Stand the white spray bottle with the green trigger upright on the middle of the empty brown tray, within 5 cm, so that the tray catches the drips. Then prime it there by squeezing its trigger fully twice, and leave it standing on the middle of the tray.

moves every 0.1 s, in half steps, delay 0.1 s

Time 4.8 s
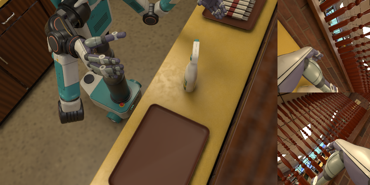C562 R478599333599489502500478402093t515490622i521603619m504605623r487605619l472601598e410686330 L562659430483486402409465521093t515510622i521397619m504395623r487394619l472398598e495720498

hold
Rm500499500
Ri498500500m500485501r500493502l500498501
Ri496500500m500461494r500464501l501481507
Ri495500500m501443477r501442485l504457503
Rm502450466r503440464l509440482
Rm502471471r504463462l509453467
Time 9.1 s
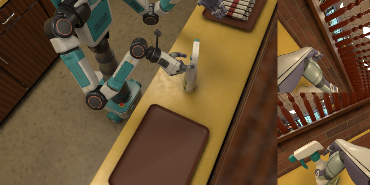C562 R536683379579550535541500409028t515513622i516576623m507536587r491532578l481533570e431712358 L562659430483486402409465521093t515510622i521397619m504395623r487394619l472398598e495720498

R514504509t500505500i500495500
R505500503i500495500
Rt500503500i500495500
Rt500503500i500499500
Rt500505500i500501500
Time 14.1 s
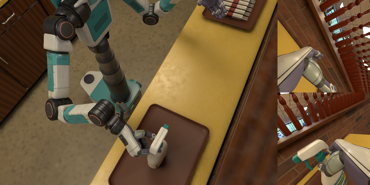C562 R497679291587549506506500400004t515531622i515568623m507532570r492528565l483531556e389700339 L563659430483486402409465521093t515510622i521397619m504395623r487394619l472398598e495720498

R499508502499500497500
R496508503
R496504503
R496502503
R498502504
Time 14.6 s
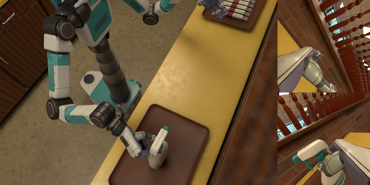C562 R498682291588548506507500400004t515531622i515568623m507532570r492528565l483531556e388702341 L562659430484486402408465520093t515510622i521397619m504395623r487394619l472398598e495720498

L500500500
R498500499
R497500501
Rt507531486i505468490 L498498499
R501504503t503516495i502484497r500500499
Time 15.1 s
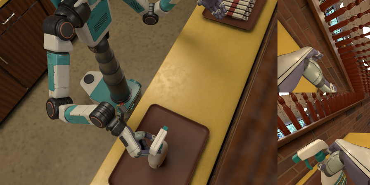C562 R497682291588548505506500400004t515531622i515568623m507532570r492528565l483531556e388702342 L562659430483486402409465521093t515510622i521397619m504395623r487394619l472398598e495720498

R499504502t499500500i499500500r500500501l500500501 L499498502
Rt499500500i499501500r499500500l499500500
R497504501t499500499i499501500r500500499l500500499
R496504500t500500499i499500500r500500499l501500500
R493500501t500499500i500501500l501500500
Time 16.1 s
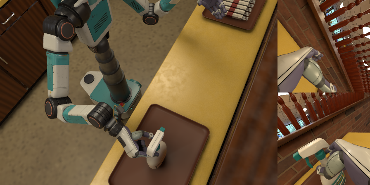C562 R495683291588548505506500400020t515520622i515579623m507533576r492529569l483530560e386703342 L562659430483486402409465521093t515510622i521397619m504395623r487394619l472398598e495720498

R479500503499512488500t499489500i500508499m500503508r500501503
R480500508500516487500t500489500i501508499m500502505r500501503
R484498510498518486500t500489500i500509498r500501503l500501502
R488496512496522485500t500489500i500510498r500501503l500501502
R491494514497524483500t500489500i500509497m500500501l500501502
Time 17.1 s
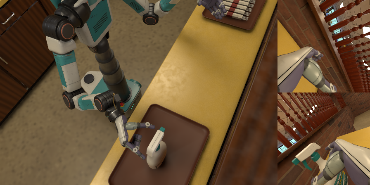C562 R489681295592522468468498405065t515490622i515603619m506536587r492532579l482532571e400724367 L562659430483486402409465521093t515510622i521397619m504395623r487394619l472398598e495720498

R509494513496522489500
R506494510496520489500
R505496507497518492500
R504496506497516492500e530506525 L498500499
R504496506497514492500e517502515
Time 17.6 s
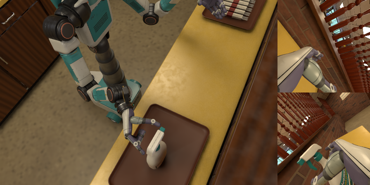C562 R491679297586512451451499413065t515490622i515603619m506536587r492532579l482532571e412728378 L562659430483486402408465521093t515510622i521397619m504395623r487394619l472398598e495720498

R502498505498508495500
hold
hold
R503500499t500501500
R511498492500502500500t500504500i500497501e502494481
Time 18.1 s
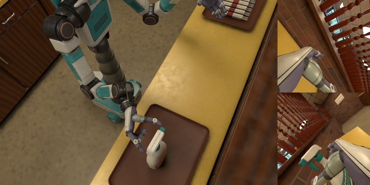C562 R492678298584509447446500416065t515490622i515603619m506536587r492532579l482532571e414728379 L562659430483486402409465521093t515510622i521397619m504395623r487394619l472398598e495720498

R520496485500504500500t500507500i500494502e510490474
R522496482t500510500i500491503e516488476
R519498484500502500500t500504501i500497501e512490479
Rt501517501i501485503m500499497r500499496l501500498e504494487
R501498498t500501499i500498500m500501500r500500499l500501500
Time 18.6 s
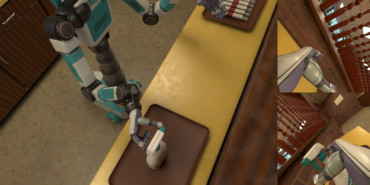C562 R497678294583508444444500417052t515499623i515596621m506536587r492532579l482532571e416726374 L562659430483486402409465521093t515510622i521397619m504395623r487394619l472398598e495720498

Rt500500499i500499500m500500501
Ri499504499
R500500500i500498501l500500501
R501500498t500503500i500499500
R504500497t500505500i500498501
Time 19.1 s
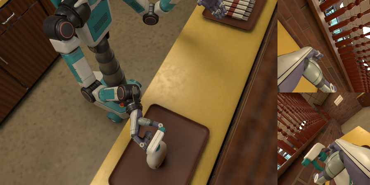C562 R497678294583508445444500417046t515502622i515591622m506536587r492532578l482532570e416726374 L562659430483486402409465521093t515510622i521397619m504395623r487394619l472398598e495720498

Ri500496501
Rt500503500
Rt500502500i500495501
Rt500502500i500496501
Rt500502500i500501500
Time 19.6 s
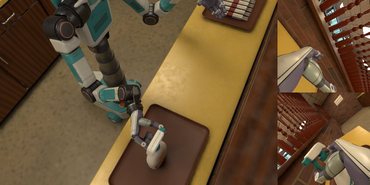C562 R497678293583508445444500417039t515507622i516587623m506536587r492532578l482532570e416726374 L562659430483486402409465521093t515510622i521397619m504395623r487394619l472398598e495720498

Rt500502500
R499498502t500502500
Rt500502500
Rt500502500
R500500500t500502500 L501500498
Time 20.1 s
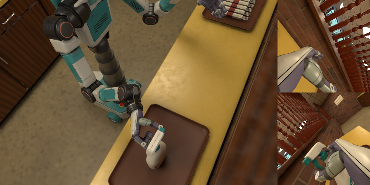C562 R497678294583508445445500417037t515510622i516589622m506536587r492532578l482532570e416726374 L562659431484486402408465520093t515510622i521397619m504395623r487394619l472398598e495720498

Ri499500500
hold
hold
R500498500
Rt499499500
Rt500506499i501489501m500500498r500499499l501500499
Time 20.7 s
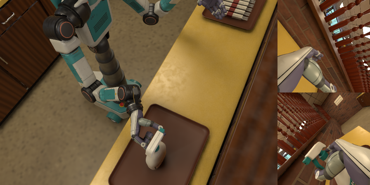C562 R497678293583508444444500417036t515512622i515590622m506536587r492532578l482532570e417726373 L562659430483486402409465521093t515510622i521397619m504395623r487394619l472398598e495720498

Rt501520497i502475501m500498496r500499496l501499497
R501500503t503533492i503462497m500498496r500499496l502499496
Rt503534491i503463496m500498496r500499496l502499496
Rt506533489i503465494m500498496r500499496l502500496
Rt506525493i502473496m500499497l501500498
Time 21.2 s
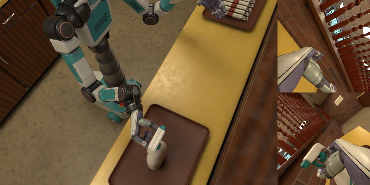C562 R497678294583508444444500417021t513521621i516580623m506534582r492530574l483531565e416726374 L562659430483486402409465521093t515510622i521397619m504395623r487394619l472398598e495720498

Rt502509498i500489500m500500501r499500500l500500501
R501502503t499499500i499500500m500501503r500501502l499500502 L500498500
Rt500499500
R501504503t499502500i500498500l500500502
R501504503t499503500i500496500
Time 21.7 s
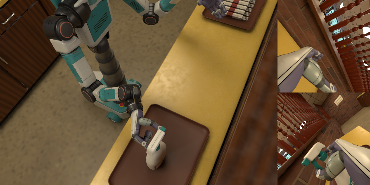C562 R497678294583508445444500417032t514513622i516586623m506534583r492531575l482531566e417726374 L562659430483486402408465521093t515510622i521397619m504395623r487394619l472398598e495720498

Rt498502500i500497500
R503502504t499497500i499502500m500501501r500500501l500501501
Rt501488499i499508498m500501502r500500502l500501502
Rt502482499i499513497m500502502l500501502
R500496500t502483499i499515495m500501502r499500502l500501502
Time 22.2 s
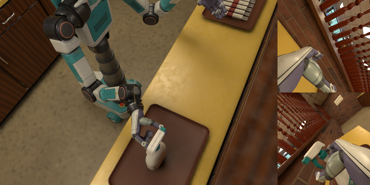C562 R498679294583509445444500417048t513502622i516596621m506535585r492531577l482532568e417726374 L562659430483486402409465521093t515510622i521397619m504395623r487394619l472398598e495720498

Rt501488500i499513495l500501502
R499494502t501494500i500507497
Ri501499500m500501501
R497496501i501496502l500500501
hold
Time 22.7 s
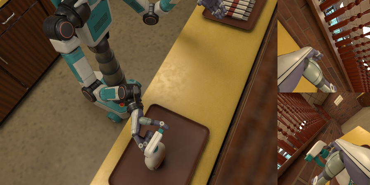C562 R497678295583508444444500417065t515490622i516605618m506536587r491531578l482532570e417726374 L562659430483486402409465521093t515510622i521397619m504395623r487394619l472398598e495720498

R503500499i500498501
hold
hold
hold
hold
L496500498
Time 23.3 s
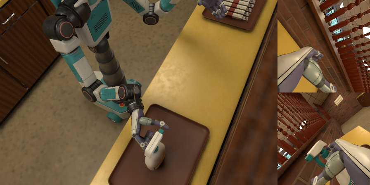C562 R498678294583508445444500417064t515490622i516603619m506537587r491531578l481532570e417726374 L563659430484486402408465520093t515510622i521397619m504395623r487394619l472398598e495720498

R496500500500502500500t500502500i500499500
R490500493500504500500t500505500i499496501
R484498488500506500500t500508500i499493502
R486498491t500505500i500491503
R493500497500502500500t500505500 L499498502
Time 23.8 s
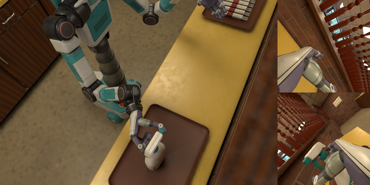C562 R495678293581509442442500419054t515498622i515596621m506537587r491531578l481532570e417726374 L562659430483486402409465521093t515510622i521397619m504395623r487394619l472398598e495720498

Rt500504500i500499500
Rt500502500i500501500
Rt500506500i500494501m500499499r500500499l501500500
R502498501t500502500i500497501m500499500l501500501
R503498499t500504500i500496501
R503498499t500504500i500497500
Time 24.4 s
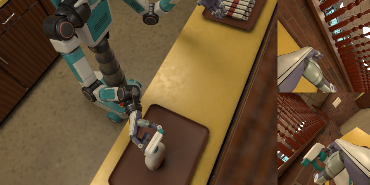C562 R495678292581509442442500419045t515503622i515591622m506536587r491531578l482532570e417726374 L562659430483486402409465521093t515510622i521397619m504395623r487394619l472398598e495720498

Ri500496501m500501500
Rt500503500
R500500500t500502500i500496501
Rt500502500i500495500e496498494
Rt500502500i499500500
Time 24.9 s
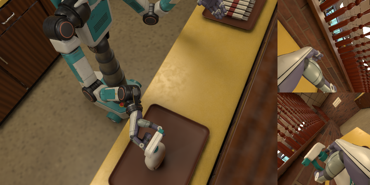C562 R496678292581509442442500419039t515508622i516587623m506537587r491531578l482532570e418726374 L562659430483486402409465521093t515510622i521397619m504395623r487394619l472398598e495720498

Rt500502500
R499498502t500502500
Rt500502500i500499500 L499498502
R500498500t500502500i501500500
R500500500t500502500
